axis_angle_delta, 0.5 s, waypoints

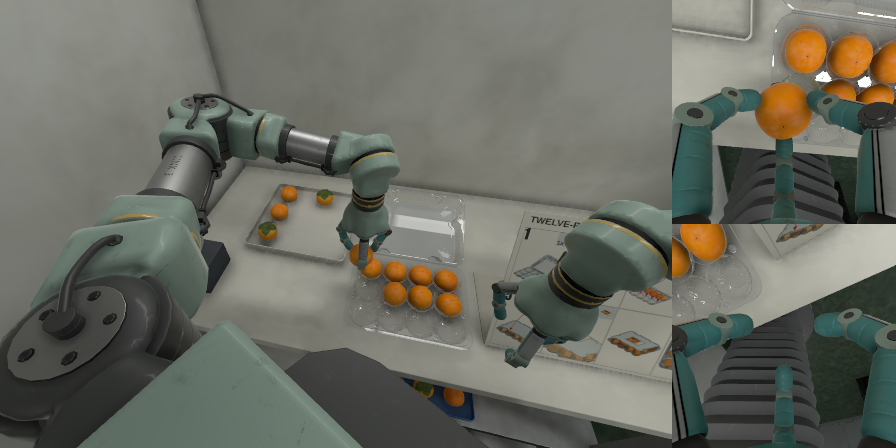R 426 -65 160, 0 0 -100, -50 -87 0, 59, tips 0 -38 139, 33 19 139, -32 19 139. L 432 252 129, 0 1 -100, 89 -45 0, 47, tips 0 31 146, 27 -15 146, -27 -16 146. Base. Head 39 46. Camera 90 52 624, 54 43 -72, 62 -78 0

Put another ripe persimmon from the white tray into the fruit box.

right position: 0.0 0.0 0.0; gripper: 5.9; thumb: 0.0 0.0 0.0; index: 0.0 0.0 0.0; middle: 0.0 0.0 0.0
left position: -1.2 -3.5 -2.3; rotation: -0.27 0.15 0.95 2.0; gripper: 3.2; thumb: 0.0 -0.5 -0.2; index: -0.7 0.4 -0.2; middle: 0.7 0.3 -0.2
base: 0.0 0.0 0.0
head: -0.1 0.0
